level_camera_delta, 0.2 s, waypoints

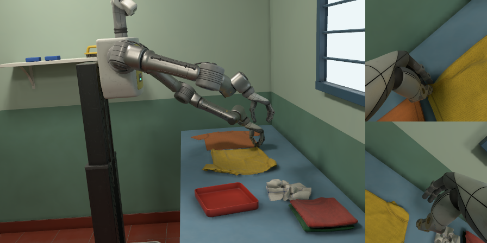R 369 416 1770, 0 100 0, 100 0 3, 50, tips 13 18 134, 25 84 136, 7 84 135, -12 84 132. L 408 651 2099, 0 100 0, -100 0 8, 0, tips 18 -45 133, 25 -60 135, 6 -60 135, -11 -55 131. Base. Camera 1482, -2 22 98, 100 7 0

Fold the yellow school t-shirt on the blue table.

R515498491500502500500t500500500i500500500m500500500r500500500 L500500500500500500501t501487495i498510496m500504498r500500500 B500500500
